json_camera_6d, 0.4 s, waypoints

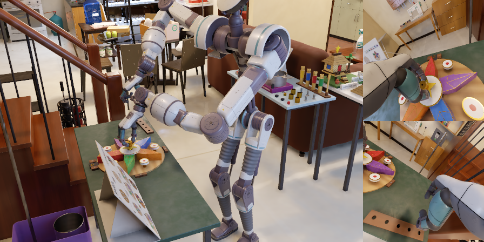R -305 -116 2234, 4 90 43, -93 18 -31, 23, tips 24 28 133, 25 89 135, 8 55 93. L -278 103 1914, 3 89 45, 67 -36 65, 34, tips 21 -31 153, 30 -85 155, 5 -86 155. Camera 1819, -3 -90 -43
{"right": {"position": [-0.305, -0.116, 2.234], "rotation": [0.360, 0.388, -0.848, -0.932, 0.185, -0.311], "gripper": 0.023, "thumb": [0.024, 0.028, 0.133], "index": [0.025, 0.089, 0.135], "middle": [0.008, 0.055, 0.093]}, "left": {"position": [-0.278, 0.103, 1.914], "rotation": [-0.743, -0.283, 0.607, 0.669, -0.357, 0.652], "gripper": 0.034, "thumb": [0.021, -0.031, 0.153], "index": [0.030, -0.085, 0.155], "middle": [0.005, -0.086, 0.155]}}

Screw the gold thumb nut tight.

{"right": {"position": [-0.304, -0.116, 2.234], "rotation": [0.360, 0.388, -0.848, -0.932, 0.185, -0.311], "gripper": 0.023, "thumb": [0.024, 0.028, 0.133], "index": [0.024, 0.089, 0.135], "middle": [0.008, 0.055, 0.092]}, "left": {"position": [-0.278, 0.104, 1.915], "rotation": [-0.824, -0.219, 0.522, 0.565, -0.379, 0.733], "gripper": 0.034, "thumb": [0.022, -0.032, 0.153], "index": [0.030, -0.085, 0.155], "middle": [0.006, -0.086, 0.155]}}
